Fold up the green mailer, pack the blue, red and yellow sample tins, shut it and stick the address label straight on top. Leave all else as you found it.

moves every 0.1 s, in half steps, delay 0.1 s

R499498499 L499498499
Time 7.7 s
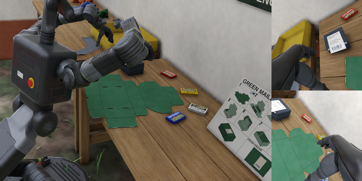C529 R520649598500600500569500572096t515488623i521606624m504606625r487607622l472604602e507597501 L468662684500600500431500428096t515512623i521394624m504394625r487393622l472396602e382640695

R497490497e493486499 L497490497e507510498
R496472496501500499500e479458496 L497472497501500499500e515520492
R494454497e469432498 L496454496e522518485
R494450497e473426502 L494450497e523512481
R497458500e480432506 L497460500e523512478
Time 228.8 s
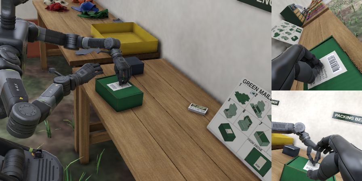C529 R463666582528559576556426537062t515508625i521585626m503586625r487586621l472588609e421652460 L498688610508597477444523579000t515452617i524446627m504453623r487449622l473447610e419664683

L464494480
R496498502 L468506484
L484514493
L497514500
L499508501
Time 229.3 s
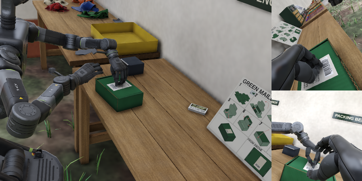C529 R462666582528559576556426537062t515508625i521585626m503586625r487586621l472588609e421652460 L493688607509597476444525579000t515452617i524446627m504453623r487449622l473447610e417666684

L499500501
L494490500
L480490489
L465494478e493498510
L470508483
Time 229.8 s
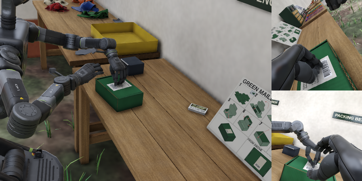C529 R463666582528559576556426537062t515508625i521585626m503586625r487586621l472588609e421652460 L490688604508597477444524579000t515452617i524446627m504453624r487449622l473447610e417666685

L486514495
L497514500
L499508501
L499500501
L494490500
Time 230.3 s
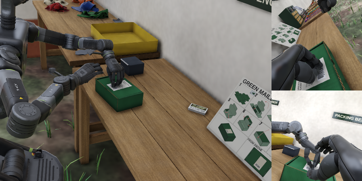C529 R462666582528559576556426537062t515508625i521585626m503586625r487586621l472588609e421652460 L489689604509597477444524579000t515452617i524446627m504453623r487449622l473447610e416666686

L480490489
L465494478
L470508483
L484516493
hold
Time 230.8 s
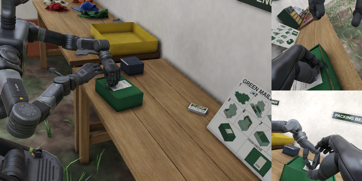C529 R462666582528559576556426537062t515508625i521585626m503586625r487586621l472588609e421652460 L484689600509597476444524579000t515452618i524446627m504453623r487449622l473447610e415667686

hold
L493496502
L487482505t496502500i501499500m500497502
L485458519t496511502i501492502m499490503r500491501l498492502
L483438536t495527503i501481503m498476503r500478502l497481502
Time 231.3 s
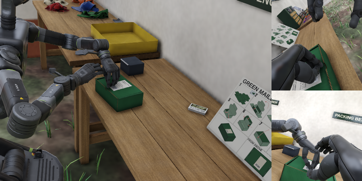C529 R463666582528559576556426537062t515508625i521585626m503586625r487586621l472588609e421652460 L482686601508597477444524579000t514453617i524446627m504451624r487448622l472446610e415666688

L478430553t496538503i501469501m498465502r499468500l500474501
L472434565t499532501i499474499m501476499r501477499l500477499
L466442578t501520501m502486499l501486498
L457456583t502507501i498494497m502493499r501494499l501490498e447472557
L452464589i498497498
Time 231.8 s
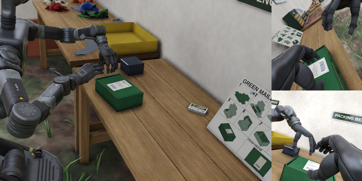C529 R463666582528559576556426537062t515508625i521585626m503586625r487586621l472588609e421652460 L475671618509597477444524579062t511493622i523415627m504417626r488417622l471415610e407658699

L449466589t502499501
L449468587t502500501
L453470582
L469480553t501500501
Li499501499
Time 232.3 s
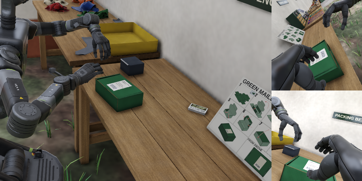C529 R462666583528559576556426537062t515508625i521585626m503586625r487586621l472588609e421652460 L464664638509597476443524579064t514493623i522414626m504414625r488414622l472412609e390654711

hold
L500498497t501499501
hold
hold
hold
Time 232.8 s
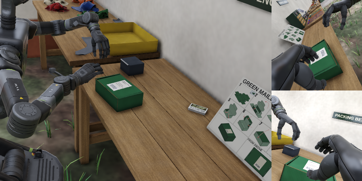C529 R463666582528559576556426537062t515508625i521585626m503586625r487586621l472588609e421652460 L464664638508597477444524579063t515492624i521415625m504414625r488414622l472412609e390654711

hold
hold
hold
hold
hold
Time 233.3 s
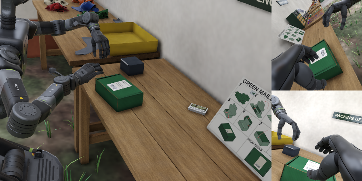C529 R463666582528559576556426537062t515508625i521585626m503586625r487586621l472588609e421652460 L464664638508597477444524579062t515492624i521415625m504414625r488414622l472412609e390654711

done
